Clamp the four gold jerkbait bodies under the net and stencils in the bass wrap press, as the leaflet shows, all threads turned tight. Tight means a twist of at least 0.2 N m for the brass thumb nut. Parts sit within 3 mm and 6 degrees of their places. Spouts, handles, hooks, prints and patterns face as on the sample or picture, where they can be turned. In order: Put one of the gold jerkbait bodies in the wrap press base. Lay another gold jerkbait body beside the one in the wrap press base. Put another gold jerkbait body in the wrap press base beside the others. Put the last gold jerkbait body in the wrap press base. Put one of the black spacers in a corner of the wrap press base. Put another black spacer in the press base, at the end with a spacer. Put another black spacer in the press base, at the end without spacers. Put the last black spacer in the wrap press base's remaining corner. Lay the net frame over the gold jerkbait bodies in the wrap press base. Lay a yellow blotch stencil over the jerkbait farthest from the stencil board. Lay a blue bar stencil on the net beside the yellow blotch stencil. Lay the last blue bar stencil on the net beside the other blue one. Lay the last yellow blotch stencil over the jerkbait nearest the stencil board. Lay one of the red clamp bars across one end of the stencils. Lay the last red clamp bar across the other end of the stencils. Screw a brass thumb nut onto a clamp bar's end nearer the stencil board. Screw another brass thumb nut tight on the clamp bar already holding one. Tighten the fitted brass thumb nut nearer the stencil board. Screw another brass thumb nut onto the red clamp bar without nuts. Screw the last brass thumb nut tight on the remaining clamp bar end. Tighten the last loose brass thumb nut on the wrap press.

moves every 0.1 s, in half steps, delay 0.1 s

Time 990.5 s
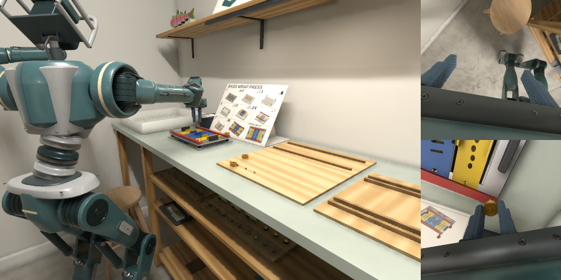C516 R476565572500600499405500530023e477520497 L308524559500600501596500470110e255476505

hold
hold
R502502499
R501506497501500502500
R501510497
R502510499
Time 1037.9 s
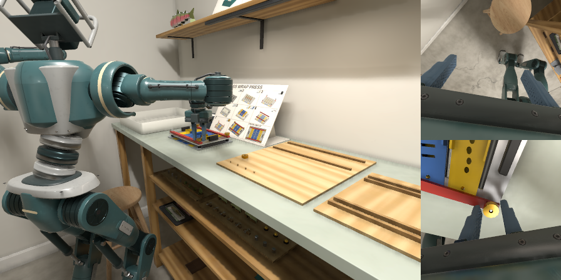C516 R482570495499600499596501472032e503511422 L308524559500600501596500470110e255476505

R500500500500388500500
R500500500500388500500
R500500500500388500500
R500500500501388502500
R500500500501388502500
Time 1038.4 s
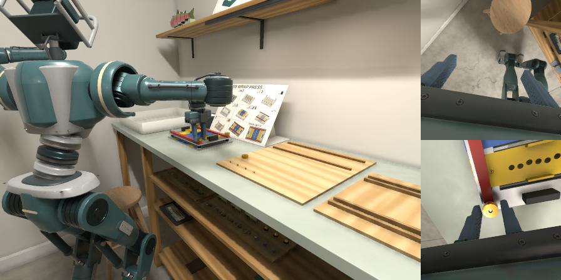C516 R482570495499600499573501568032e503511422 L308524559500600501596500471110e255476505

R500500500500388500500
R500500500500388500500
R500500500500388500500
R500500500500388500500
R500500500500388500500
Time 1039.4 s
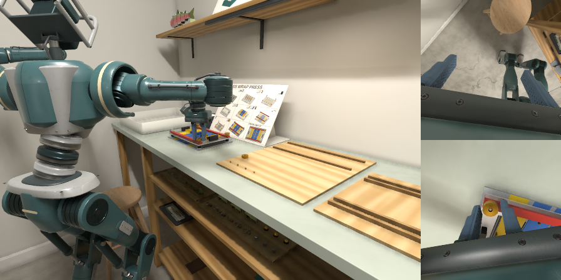C516 R482570495499600499405499532032e503511422 L308524559500600501596500471110e255476505

R500500500500432500500
hold
R500500500500496500500
hold
hold
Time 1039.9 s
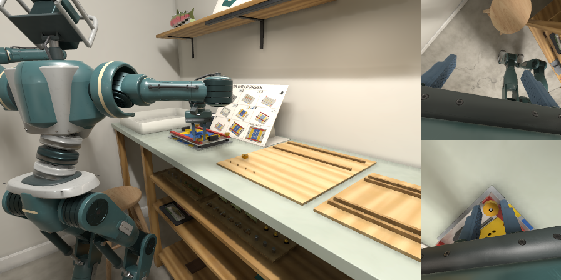C516 R482570495499600499400499492032e503511422 L308524559500600501596500470110e255476505

R500500500500548500480
R500500500500592500500
R500500500500610500500
R500500500500612500500
R500500500499612498500
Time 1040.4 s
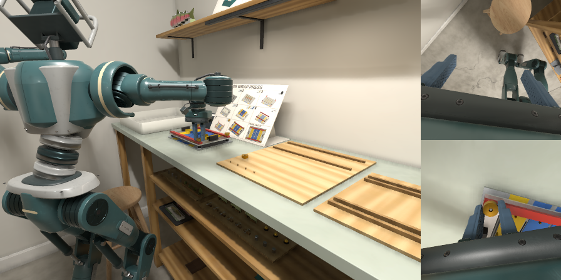C516 R482570495499600499415499553024e503511422 L308524559500600501596500470110e255476505

R500500500499612498500
R498500501500612500500
R498500501500612500500
R498500501499612498500
R498500501499612498500
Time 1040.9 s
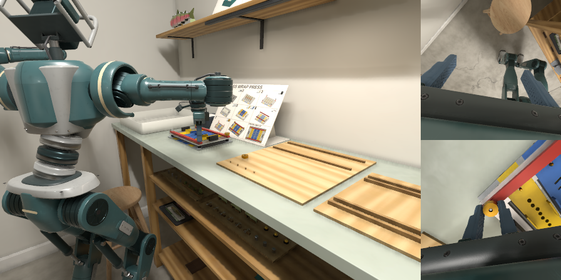C516 R482570494499600499501501600024e503511422 L308524559500600501596500470110e255476505

R498500501500612500500
R499500503500612500500
R499500503500614500500
R499500503500614500500
R499500503500612500500
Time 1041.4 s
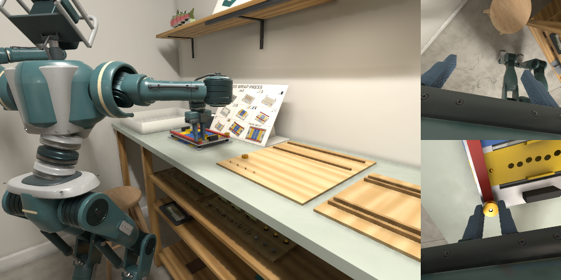C516 R482570494499600499587501550024e503511422 L308524559500600501596500470110e255476505

R499500503500612500500
R499500503500612500500
R499500503502612499500
R500500504501612497500
R502500504499612498500
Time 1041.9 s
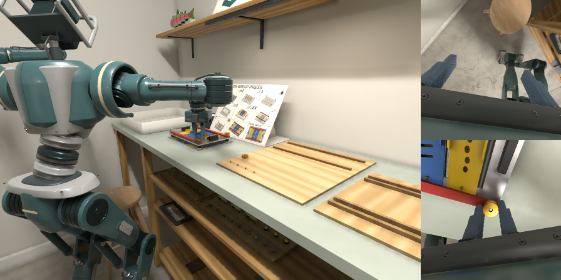C516 R482570494499600499587501451024e503511422 L308524559500600501596500470110e255476505

R502500504500612500500
R501500502499612498500
R501500502501614497500
R501500502501614497500
R501500502499612498500
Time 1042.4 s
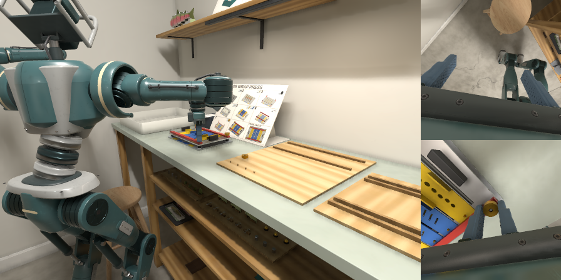C516 R482570494499600499503499400024e503511422 L308524559500600501596500471110e255476505

R501500502500612500500
R501500502500612500500
R501500502500604500500
R501500502500566500500
R501500502500526500500
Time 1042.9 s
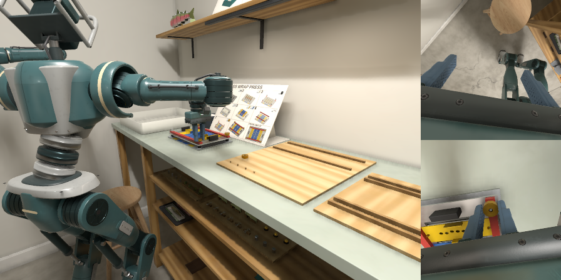C516 R482570495499600499419499441024e503512422 L308524559500600501596500471110e255476505

hold
hold
R500500500500454500510
R500500500500408500508
R500500500500388500500
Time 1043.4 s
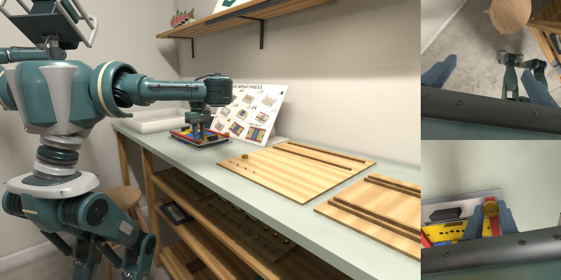C516 R482570495499600500430499429030e503511422 L308524559500600501596500471110e255476505

R500500500498386501500
R500500500498386501500
R500500500500388500500
R500500500501388502500
R500500500501388502500
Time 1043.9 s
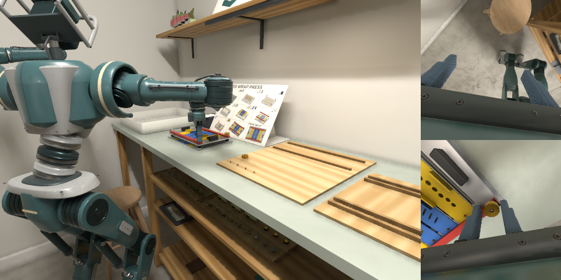C516 R482570495499600499526499403032e503512423 L308524559500600501596500470110e255476505

R500500500500388500500
R500500500502388499500
R500500500501388502500
R500500500501388502500
R500500500500388500500
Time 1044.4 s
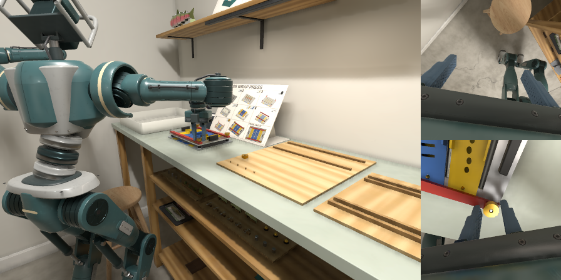C516 R482570495499600499596501472032e503512422 L308524559500600501596500471110e255476505

R500500500500388500500
R500500500500386500500
R500500500500386500500
R500500500500388500500
R500500500501388502500
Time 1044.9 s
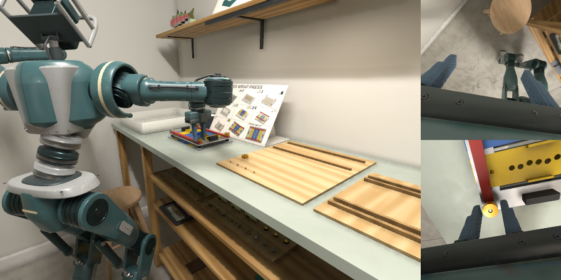C516 R482570495499600499572501569032e503512422 L308524559500600501596500471110e255476505

R500500500501388502500
R500500500500388500500
R500500500500388500500
R500500500500388500500
R500498500500388500500
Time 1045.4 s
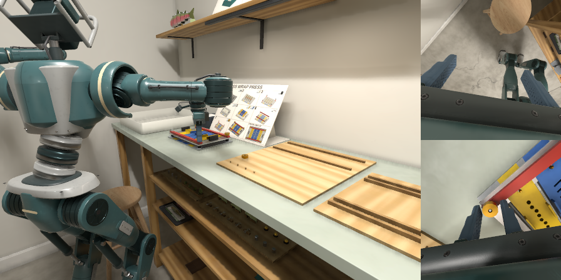C516 R482570495499600499478500598032e503512422 L308524559500600501596500470110e255476505

R500498500500388500500
R500500500500388500500
R500500500500388500500
R500500500498388501500
R500500500498394501500
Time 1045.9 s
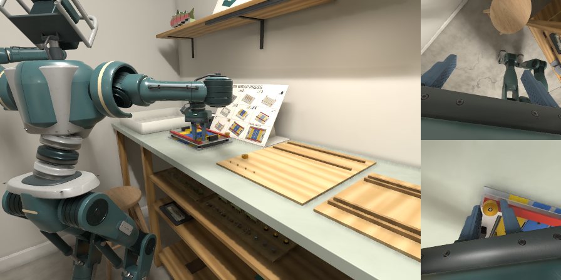C516 R482570495499600499405499531032e503512422 L308524559500600501596500470110e255476505

R500502500500432500500
hold
hold
hold
R500500500500546500480
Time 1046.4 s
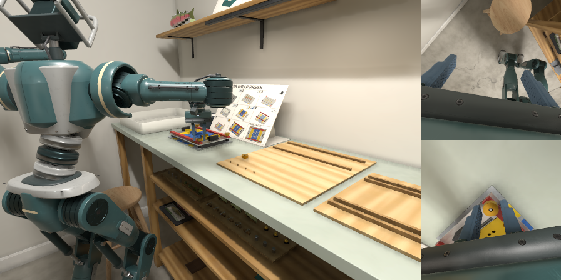C516 R482570495499600499400499492032e503512422 L308524559500600501596500470110e255476505

R500500500500592500500
R500500500500610500500
R500500500500612500500
R500500500500612500500
R500500500500612500500
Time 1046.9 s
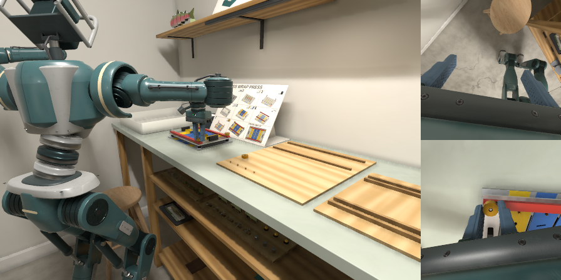C516 R482570495499600499427500569024e503512422 L308524559500600501596500470110e255476505

R498500501500612500500
R498500501500612500500
R498500501499612498500
R498500501499612498500
R498500501500612500500
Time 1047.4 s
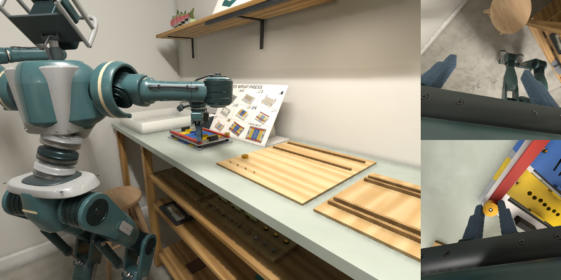C516 R483570494499600499521501598024e503512422 L308524559500600501596500470110e255476505

R499500503500612500500
R499500503500614500500
R499500503500614500500
R499500503500612500500
R499500503502612499500
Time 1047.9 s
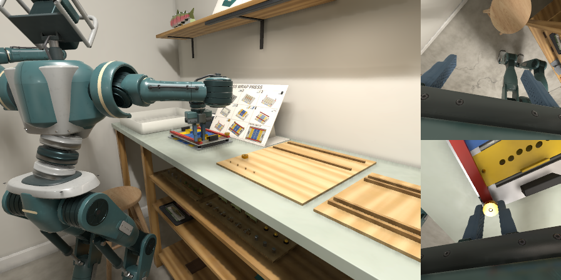C516 R482570494499600499595502531024e503512422 L308524559500600501596500470110e255476505

R500500504502612499500
R500500504500612500500
R501500502499612498500
R500500500499612498500
R500500500499612498500
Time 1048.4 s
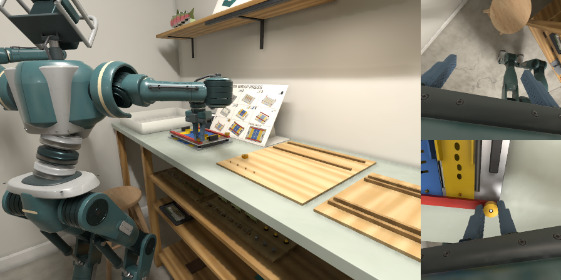C516 R482570495499600499576500435023e503512422 L308524559500600501596500471110e255476505

R498500501499612498500
R498500501499612498500
R498500501500612500500
R498500501500612500500
R498500501500612500500
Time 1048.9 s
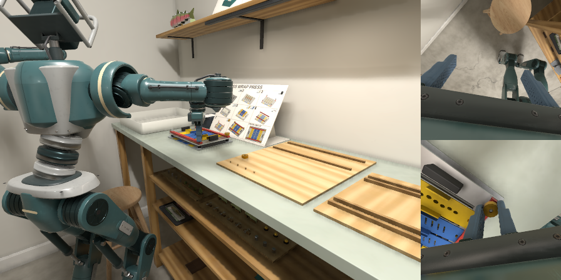C516 R482570494499600499483499401023e503512422 L308524559500600501596500470110e255476505

R499500503499612498500
R499500503499606498500
R499500503500568500500
hold
hold
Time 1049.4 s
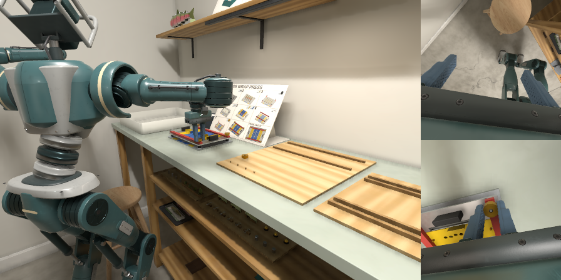C516 R482570494499600499417498445023e503512422 L308524559500600501596500470110e255476505

hold
R500500500500500500500
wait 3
R500500500500500500510
hold
hold
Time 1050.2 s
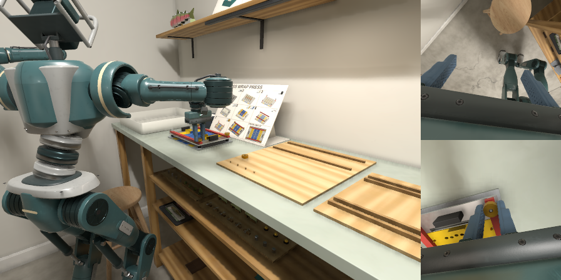C516 R482570494499600499416498445026e503512422 L308524559500600501596500471110e255476505

hold
R500494500
R499480503
R503466501500490500500
R510458493501466502500
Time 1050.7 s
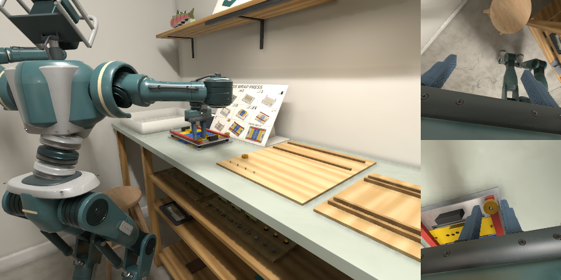C516 R482568495499600499417498444033e503512422 L308524559500600501596500471110e255476505

R527458479501440502506
R553468455500424500500
R575480437500418500500
R588490427500414500500
R592496426502414499500
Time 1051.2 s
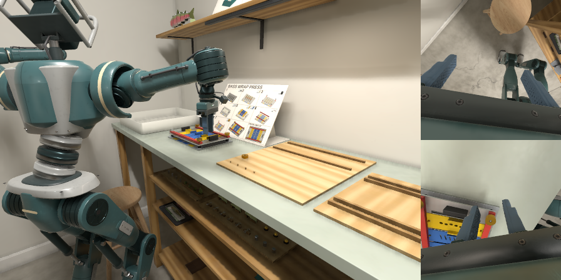C516 R495560484499600499463499407039e498494412 L308524559500600501596500470110e255476505

R592500426500412500500
R589502425500410500500e472484461
R586508428500408500500
R580518434500408500500
R563534448500412500500
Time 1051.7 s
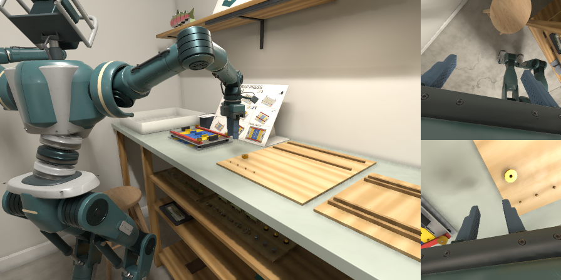C516 R519561465498600500542501409039e489484400 L308524559500600501596500471110e255476505

R542544464500420500500
R524546480499434498500
R511542492501450497500
R504532498502470499500
R502520499500484500500
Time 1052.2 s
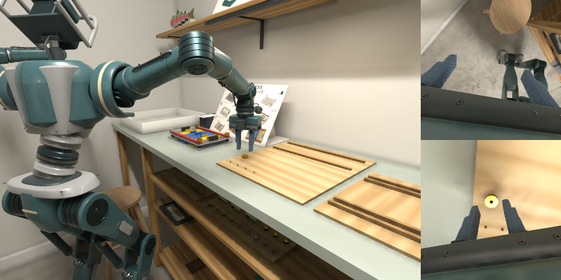C516 R527572458499600500586501449039e489487399 L308524559500600501596500471110e255476505

hold
R498502501
R498500501
hold
R500502500
R500512500500496500500
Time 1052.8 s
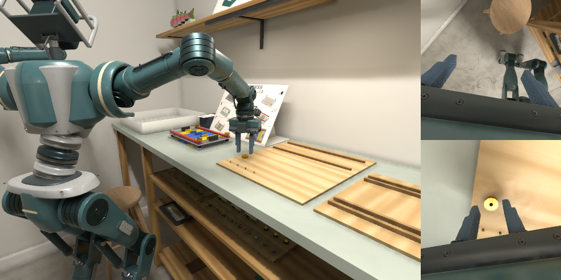C516 R527573458499600500588501453039e490488400 L308524559500600501596500470110e255476505

R500520500500494500500
R500522500
R500518500
hold
R502502499
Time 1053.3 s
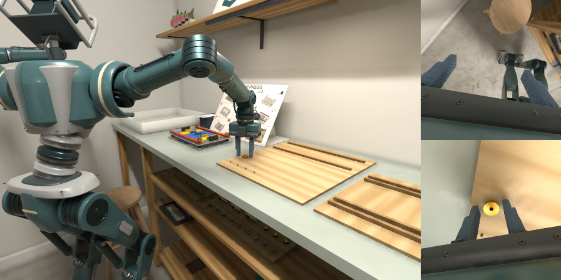C516 R527578458498600500589501455039e491489401 L308524559500600501596500470110e255475505

R502500499500500500477
hold
hold
hold
hold
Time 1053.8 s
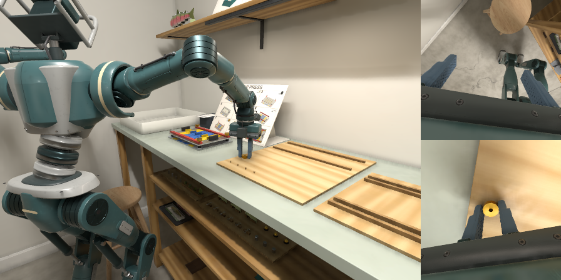C516 R527578458498600500589501455024e491489401 L308524559500600501596500470110e255475505

hold
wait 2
R500484500
R498466501500494500500
R496450505499470498500
R488442511499444498500e490498485
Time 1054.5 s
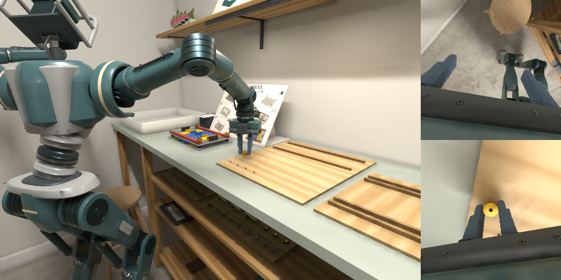C516 R527573458499600500591501459024e490488400 L308524559500600501596500470110e255475505

R474444528500422500500
R458452545498408501500
R440468566498404501500
R427484580500404500500
R421496586500404500500
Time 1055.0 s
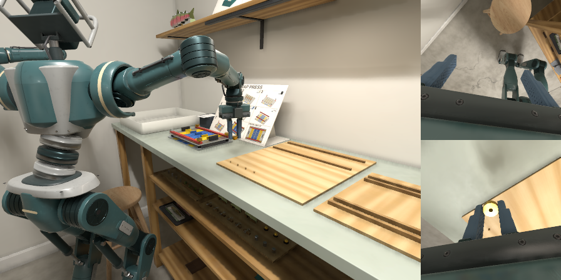C516 R517561469500600499594501535024e491489400 L308524559500600501596500471110e255475505

R419500587500402500500
R418502588500402500500
R418502588500404500500
R419502587498404501500
R419500587499404503500
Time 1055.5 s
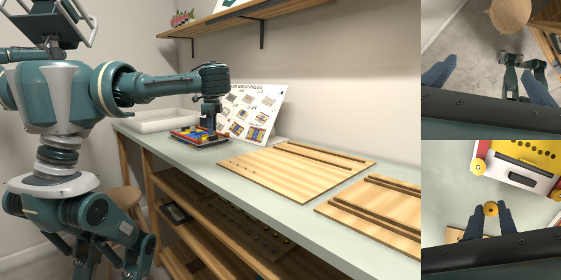C516 R495561492501600500531500595024e500503415 L308524559500600501596500470110e255475505

R420500588501402502500e512584611
R420502588500402500500e502566617
R419502587500404500500e490554621
R419500587500404500500e482534619
R418500588501402502500e478508614
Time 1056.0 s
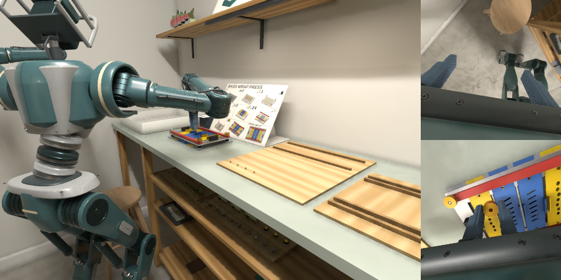C516 R474561516500600500444500583024e503524445 L308524559500600501596500470110e255476505

R418500588501402502500e474488607
R419500587500408500500e466484605
R420502584500414500500e458484600
R426506578501420502500e458480586
R437508568501426502500
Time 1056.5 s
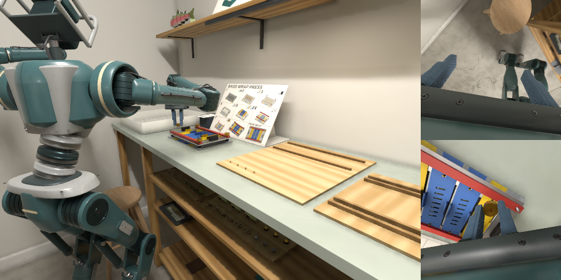C516 R452561539500600499401500512024e494523475 L308524559500600501596500471110e255475505

R456512549501434502500
R472516529503444501500
R489516513502462499500
R497514504500478500500
R500508500500490500500
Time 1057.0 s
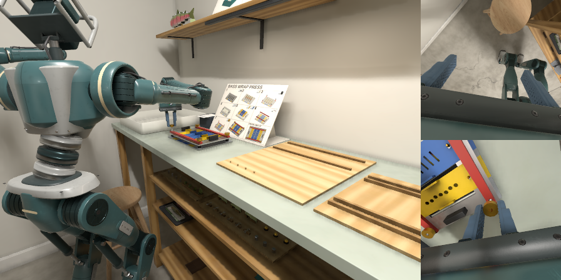C516 R443565548500600500407500464024e487522487 L308524559500600501596500470110e255476505

hold
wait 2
R500502500
R500506500498498501500
R500510500
R500510500
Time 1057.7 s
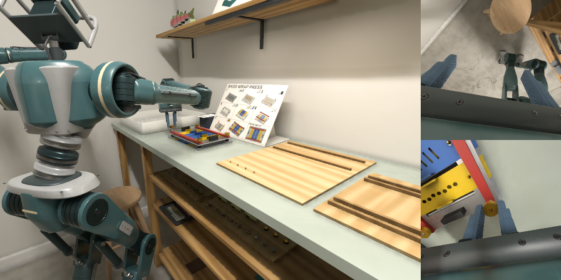C516 R443566548500600499408499461024e487522487 L308524559500600501596500471110e255476505

R500510500
R502512499
R502510499
R500508500
R500506500
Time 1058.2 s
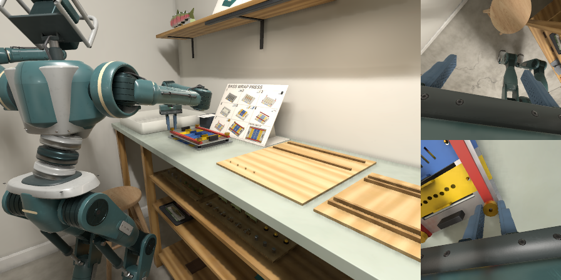C516 R444569548499600499408499460024e487523487 L308524559500600501596500471110e255476505

hold
R500504500500500500490
hold
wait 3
R500504500500544500500
R500504500499590498500
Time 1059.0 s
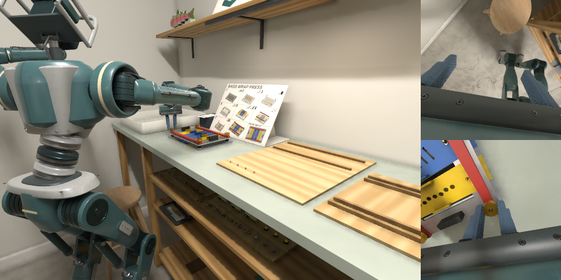C516 R443569548500600499407499464023e487524487 L308524559500600501596500470110e255476505

R500504500499610498500
R500504500500612500500
R500504500500614500500
R500504500500614500500
R500504500500614500500
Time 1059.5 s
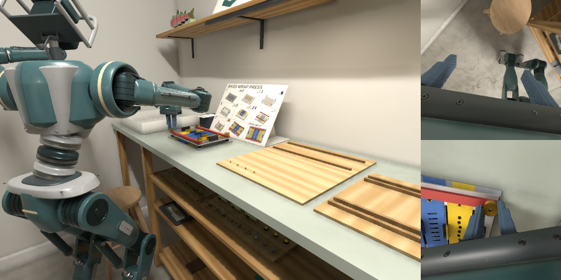C516 R444570548500600499419501559023e486526487 L308524559500600501596500471110e255476505

R500504500500612500500
R498504501500612500500
R498504501500614500500
R498504501500614500500
R498504501499614498500e498502501
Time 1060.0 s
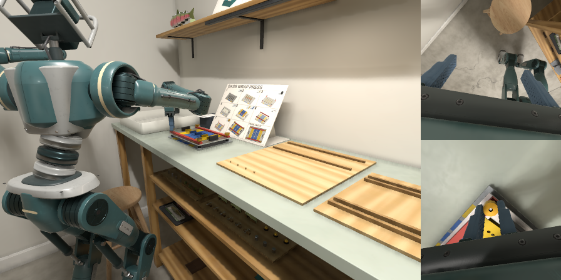C516 R444570548500600499509501600023e486528487 L308524559500600501596500470110e255476505

R498504501499612498500
R498504501500612500500e500500500
R499504503500614500500
R499504503500614500500
R499504503500614500500e502496499
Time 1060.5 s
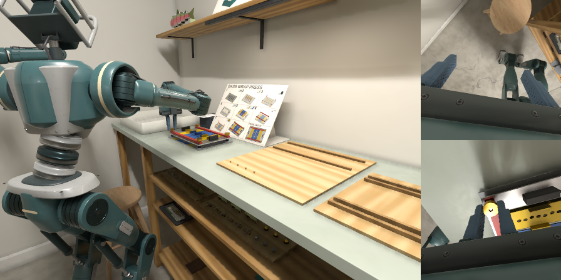C516 R444570548500600499590501544023e485528487 L308524559500600501596500470110e255476505

R499504503500614500500
R499504503499614498500
R499504503499614498500
R499504503501612497500e500502500
R501504502501612497500e504488500
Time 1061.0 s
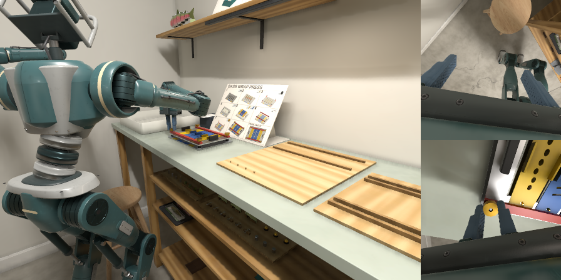C516 R443570548499600498584500446023e485529487 L308524559500600501596500470110e255475505

R501504502502614499500
R501504502500614500500
R501504502499614498500
R501504502499614498500
R501504502499614498500
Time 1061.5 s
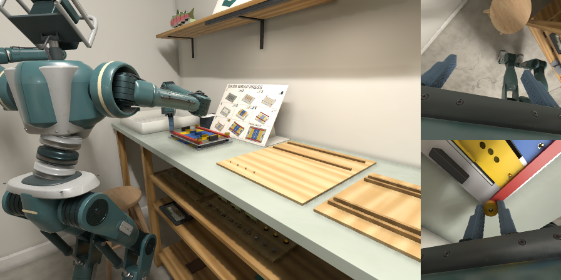C516 R443570548500600499497499400023e485529487 L308524559500600501596500471110e255476505

R503504501499606498500
R503504501500568500500
hold
hold
hold
